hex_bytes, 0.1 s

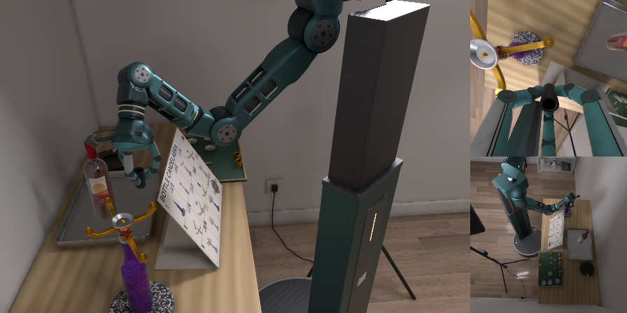R -252 551 814, -1 100 0, 12 1 99, 22, tips 0 -18 152, 17 10 152, -17 10 152. Base. Camera 901, -1 52 85, 100 2 0

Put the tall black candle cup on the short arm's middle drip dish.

8306E27C58007F968FF47800800800800800800800800800800800800
